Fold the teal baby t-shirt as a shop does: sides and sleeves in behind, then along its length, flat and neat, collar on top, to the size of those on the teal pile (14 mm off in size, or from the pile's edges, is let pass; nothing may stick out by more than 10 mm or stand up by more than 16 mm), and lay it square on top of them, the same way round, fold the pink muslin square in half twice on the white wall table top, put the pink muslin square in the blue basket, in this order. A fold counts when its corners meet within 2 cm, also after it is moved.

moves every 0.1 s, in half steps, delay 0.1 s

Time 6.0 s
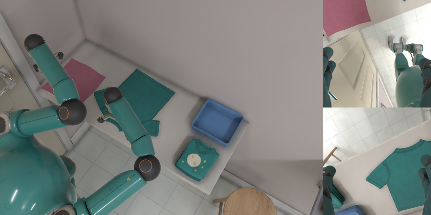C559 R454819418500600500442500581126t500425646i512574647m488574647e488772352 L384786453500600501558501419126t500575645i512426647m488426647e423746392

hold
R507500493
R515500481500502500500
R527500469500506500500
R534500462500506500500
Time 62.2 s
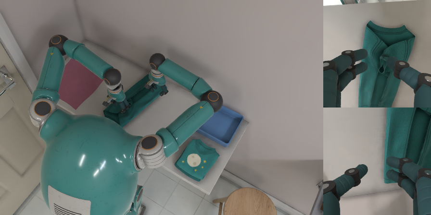C559 R494842476500600500424500565028t500477645i512522647m488522646e551787429 L448836451500600500422500563028t500523645i512478647m488478646e387777495

B470533452
B470533451
B472531454
B476527461
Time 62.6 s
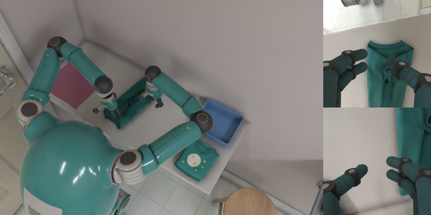C559 R490841459500600500434500575028t500477645i512522647m488522646e539787404 L440836441500600500432500573028t500523645i512478647m488478646e387777493

B481521470
B488513480
hold
hold
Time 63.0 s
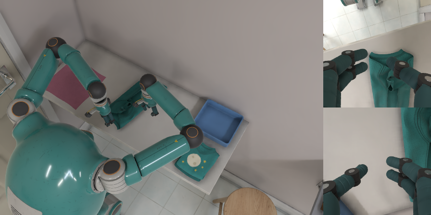C559 R486841450500600500440500580028t500477645i512522647m488522646e530787389 L435836436500600500438500578028t500523645i512478647m488478646e386777492

hold
hold
hold
hold
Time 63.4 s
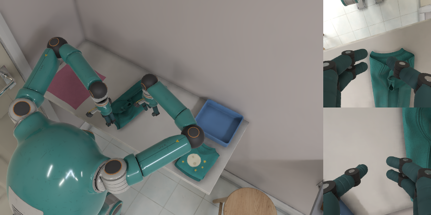C559 R487841450500600500440500580028t500477645i512522647m488522646e530787389 L436836436500600500438500578028t500523645i512478647m488478646e386777492

hold
hold
L504498522500508500500
L510496545500516500500
L512498561500522500500
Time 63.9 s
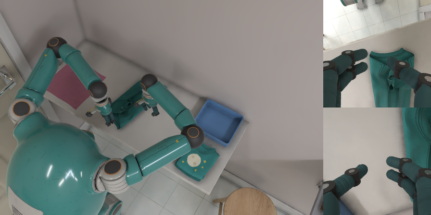C559 R486841450500600500440500580028t500477645i512522647m488522646e530787389 L436836437500600500440500580028t500523645i512478647m488478646e385777492

L511498565500524500500
L510496571500526498500
L509496578502528498500
R492500501500498500500 L508496584502532500500
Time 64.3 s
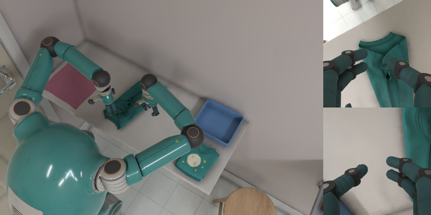C559 R486841450500600500440500580028t500477645i512522647m488522646e530787389 L439836451500600499454500589028t500523645i512478647m488478646e377779495

R484500503500496498500 L507498588502534500500e464502506
R475500506498494498500 L505500590502534500500e466502506
R467500508498492498500 L501500591502534500500e470500503
R459500509497490496500 L497500594500534500500
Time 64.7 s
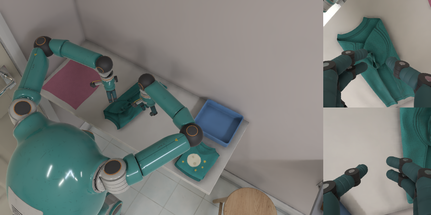C559 R483841451501600499438501578028t500477645i512522647m488522646e528787391 L440835470500600500477500597028t500523645i512478647m488478646e370780496

R453498512497490496500 L495498594502534498500
R447506513497488496500 L491504591502534498500
R441504514497486496500 L488502587502534500500
R438504514495484497500 L487502583502532500500
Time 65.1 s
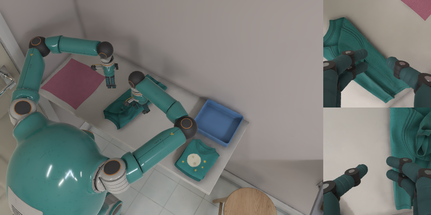C559 R473842453504600498432504573028t500477645i512522647m488522646e523787400 L439835490500600500502500600028t500523645i512478647m488478646e364781497

R436506517495484497500 L487502579502530500500
R434512519497484496500 L486502573502528500500
R435514521497484494500 L487502567502526500500
R437518523497484494500 L487502559502524500500
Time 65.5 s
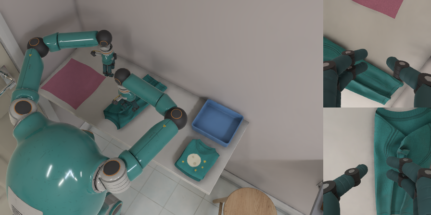C559 R460843457507600495424508564028t500477645i512522647m488522646e513788410 L436836507500600500524500597028t500523645i512478647m488478646e362783497

R439520526497484496500 L488502551500520500500
R446524527497484496500 L493502530500512500500
R452528526497486496500e447506533
R462532525497486496500 L500500500e494494499
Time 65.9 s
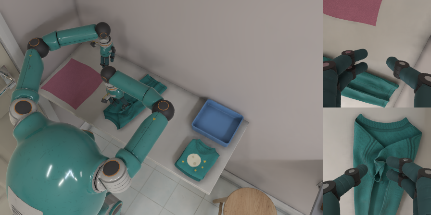C559 R447847462511599494417513554028t500477645i512522647m488522646e500790420 L433836518500600499537501593028t500523645i512478647m488478646e362783497

R471532523497488496500
R481530521498490498500 L500498500
R487530518498492498500
R494524515500494498500
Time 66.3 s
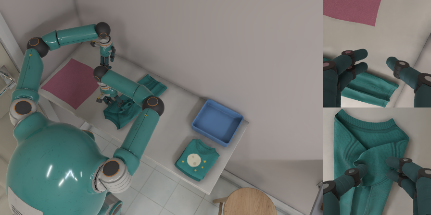C559 R440854467514599492413516546028t500477645i512522647m488522646e491792425 L433836518500600500537500593028t500523645i512478647m488478646e362783497

R498516511500494500500
R508512501
R519510491
R526508488
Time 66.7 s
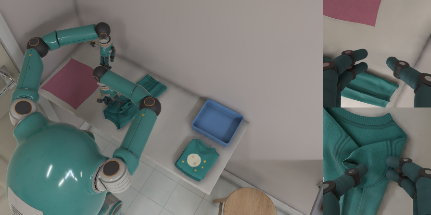C559 R440858469515599492411517543028t500477645i512522647m488522646e489795426 L433836518500600500537500593028t500523645i512478647m488478646e362783497

R526508488
R524508486
R526508486
R528506485
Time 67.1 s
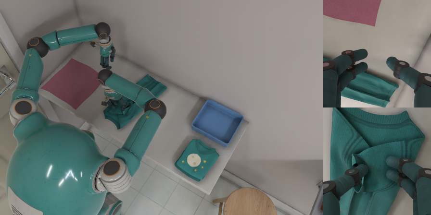C559 R445860466515599492411517543028t500477645i512522647m488522646e494796423 L433836518500600500537500593028t500523645i512478647m488478646e362783497

R530502485
R532500485
R532500485
R532500485
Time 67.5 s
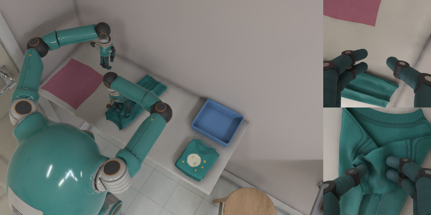C559 R452861463515599492411517543028t500477645i512522647m488522647e501796420 L433836518500600500537500593028t500523645i512478647m488478646e362783497

R532500485e526490484
R532500485500500498500
R532500485
R532502485
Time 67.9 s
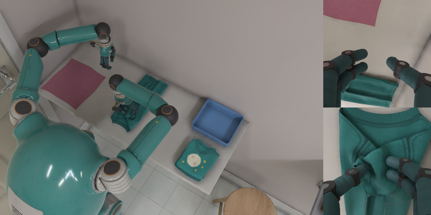C559 R459861460515599493411517543028t500477645i512522647m488522647e507795416 L433836518500600500537500593028t500523645i512478647m488478646e362783497

R530500485
R526498486
R524498488
R522498488
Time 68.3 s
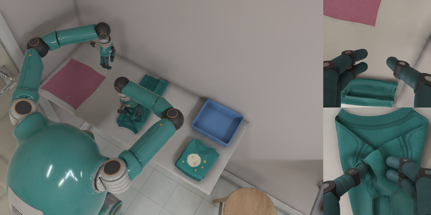C559 R465861456516598492411517543028t500477645i512522647m488522647e512794411 L433836518500600500537500593028t500523645i512478647m488478646e362783497

R520496488
hold
R504500497
hold
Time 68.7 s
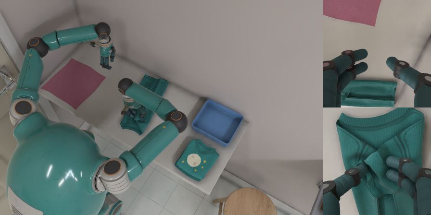C559 R469860454516598492411518543028t500477645i512522647m488522647e515794408 L433836518500600500537500593028t500523645i512478647m488478646e362783497

hold
R500490500500500502500
R500482500
R500474498503498504500
R497468494503498506500
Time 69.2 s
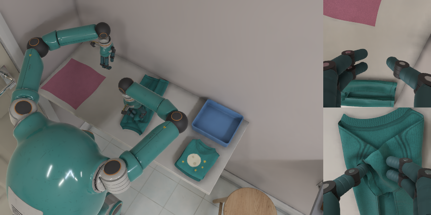C559 R469858454515599492411517543028t500477645i512522647m488522647e516793408 L433836518500600500537500593028t500523645i512478647m488478646e362783497

R494462489503498506500
R491462485503498506500
R488462480503496508500
R486464474501496508500
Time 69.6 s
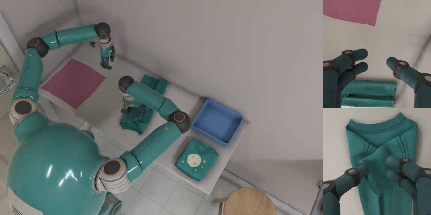C559 R468851452511599495410512542028t500477645i512522647m488522647e518790405 L433836518500600500537500593028t500523645i512478647m488478646e362783497

R485466470501498508500
R483470468503498506500
R482474466503498506500
R482478466503496508500e512484484
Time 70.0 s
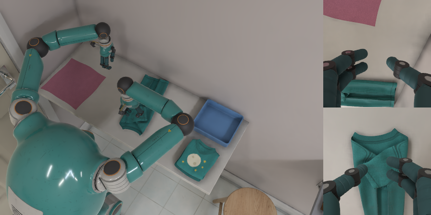C559 R465844446506600498408507540028t500477645i512522647m488522647e521787402 L433836518500600500537500593028t500523645i512478647m488478646e362783497

R483484468
R485486472501498506500
R488490478
R491494481501498504500
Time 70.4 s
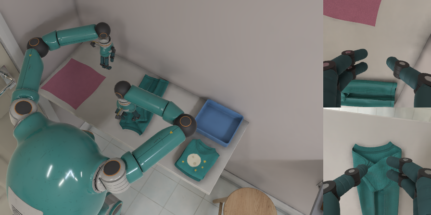C559 R461840439502600500407502538028t500477645i512522647m488522647e523784399 L433836518500600500537500593028t500523645i512478647m488478646e362783497

R494496489
hold
hold
hold
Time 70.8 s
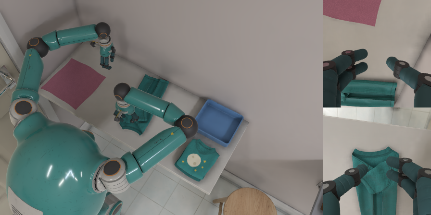C559 R460839437500600500407500537028t500477645i512522647m488522647e524784398 L433836518500600500537500593028t500523645i512478647m488478646e362783497

hold
R500506502
R503510504
R505518505
R507524505
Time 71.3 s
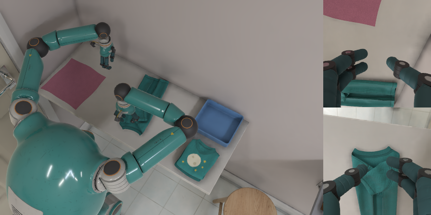C559 R460840437500600500407500537028t500477645i512522647m488522647e524785398 L433836518500600500537500593028t500523645i512478647m488478646e362783497

R507530507
R508536509
R508540509
R507544507500502500500
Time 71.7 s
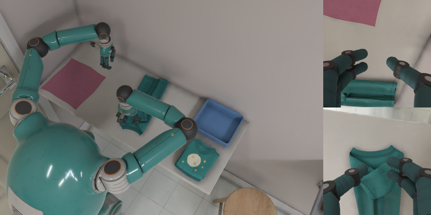C559 R461847439500600500407500537028t500477645i512522647m488522647e524789398 L433836518500600500537500593028t500523645i512478647m488478646e362783497

R507544507
R507544505
R505542505
R503540504
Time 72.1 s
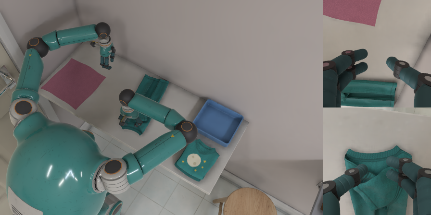C559 R463857440500600500407500538028t500477645i512522647m488522647e525794397 L433836518500600500537500593028t500523645i512478647m488478646e362783497

R502534502
R502528500
R500520500
R500514500
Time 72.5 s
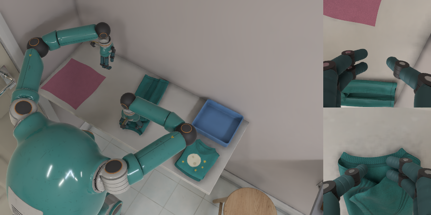C559 R463863441500600500407500538028t500477645i512522647m488522647e524799397 L433836518500600500537500593028t500523645i512478647m488478646e362783497

R498506498500502500500
R493502497
R489502496500502500500
R487502494500504500500
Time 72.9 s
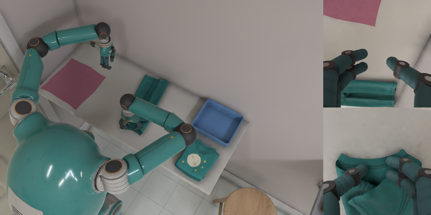C559 R462864440500600500408500539027t500477645i512522647m488521646e524800397 L433836518500600500537500593028t500523645i512478647m488478646e362783497

R483502493500506500500
R480502491500506500500
R478502491498508500500m500502501
R476502490498508500500
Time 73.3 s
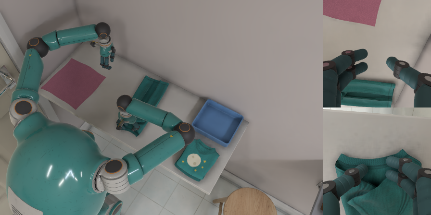C559 R459864439500600501410500543027t500477645i512522647m488521646e523801399 L433836518500600500537500593028t500523645i512478647m488478646e362783497

R476502490500508500500
R476502490500506500500e488498514
R478502491500506500500m500503501
R478502491500506500500
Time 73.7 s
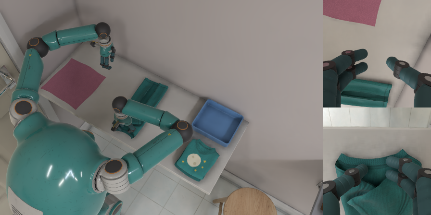C559 R454864437500600500412500548027t500477645i512522647m488521646e521801401 L433836518500600500537500593028t500523645i512478647m488478646e362783497

R481502493498506500500
R483502495498506500500
R487502496i500501500
R491502495500502498500m500503502
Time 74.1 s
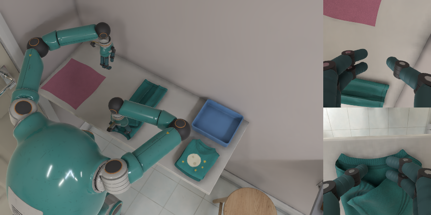C559 R450864435500600500414500551027t500477645i512522647m488521646e519802404 L433836518500600500537500593028t500523645i512478647m488478646e362783497

Rm500504502
hold
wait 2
R500496500500496500500t500499500i500501500m500505501 Lt500501500i500499500m500499500
R500486500500492500500m500506501
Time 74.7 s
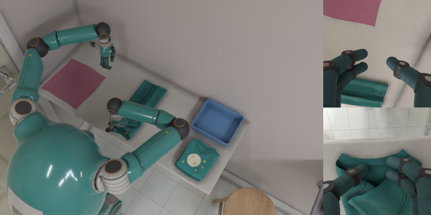C559 R449864435500600500415500552028t500477645i512522647m488521647e518802404 L433836518500600500537500593028t500523645i512478647m488478646e362783497

R502478502500490500500
R503474504500488500500m500500499
R505470505500484502500m500497499
R509466507500482502500
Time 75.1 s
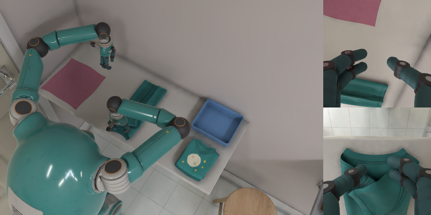C559 R450860435500600501411500546032t500476645i512523647m488526648e518799405 L433836518500600500537500593030t500524646i512477647m488477646e362783497

R514464510502480500500
R517464515502480500500
R524464520500478500500
R528466524500476500500
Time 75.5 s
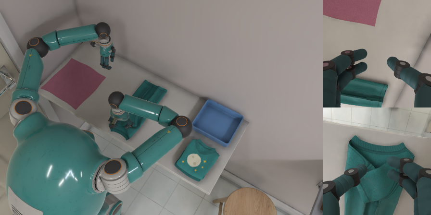C559 R452853437499600502405499532030t500476645i512523647m488524647e520794403 L433836518500600500537500593030t500524646i512477647m488477646e362783497

R533470527502474500500
R536474531502472500500
R538478536502472500500 L504500499
R543480539502472502500 L510502498500500498500
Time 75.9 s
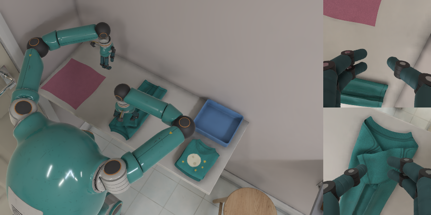C559 R459846443499600502401499514030t500476645i512523647m488523647e522790401 L433836518500600500537500593030t500524646i512477647m488477646e362783497

R545484541502470502500 L517502495500502498500
R547490541502468500500 L521502494
R548494543504468499500 L527502493500504498500
R546496545504468499500e502494498 L533504492500504498500
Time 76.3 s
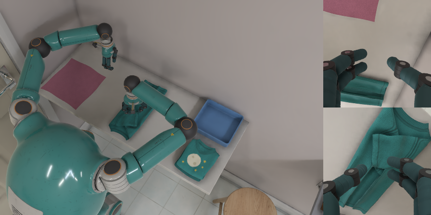C559 R468843452498600503400498491030t500476645i512523647m488523647e524789398 L437836517500600500538500592030t500524646i512477647m488477646e364783497

R546498545502468500500e498494502 L539506491500504498500
R546500547502468500500e497498505 L541506491500504498500
R544506547502466500500 L545508489498506498500
R542508546504468499500 L549510488498506498500
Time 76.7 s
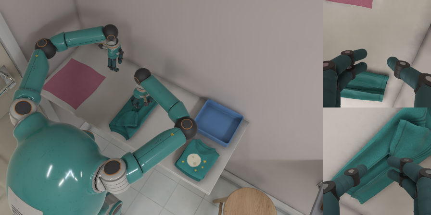C559 R479842462496600504405498468030t500476645i512523647m488523647e524788398 L445838515502600499541500591030t500524646i512477647m488477646e371784496

R542510546504470499500 L551512488499504496500
R540510546502470500500 L553514487499506496500
R537512542502470500500 L553516489499506496500
R535512541504472499500 L551520489500506498500
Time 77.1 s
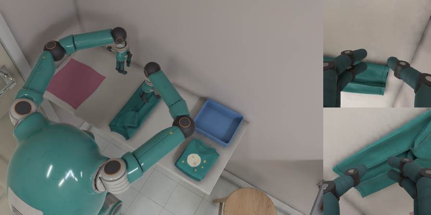C559 R487844472495600504415498447030t500476645i512523647m488523647e522790401 L455840512504600498545500589030t500524646i512477647m488477646e381787495

R533514541504472499500 L547522490500506498500
R529514540502474500500 L545522489499504496500
R525514538502476500500 L543522491499504496500e538506484
R522514535502478500500 L539524491500504498500
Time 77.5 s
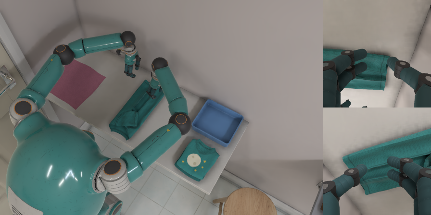C559 R494847481494600504428499431030t500476645i512523647m488523647e518792406 L466844510505600497549500587030t500524646i512477647m488477646e391789491

R519514531502480500500 L533522492500504498500
R517516530502482500500 L527526493498504498500
R515512528502484500500 L522520496500504498500
R512512522502486500500 L518516497
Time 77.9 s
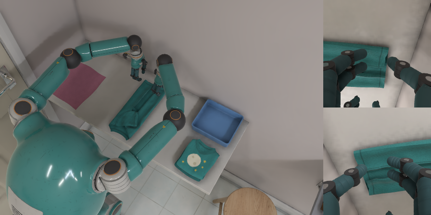C559 R499850488493600504439499421030t500476645i512523647m488523647e512793411 L473849508507600496551500586030t500524646i512477647m488477646e398791488

R509510519502488500500 L514512498500502498500
R507508515502492498500 L510510498
R504504510500496498500
R500502502500498500500
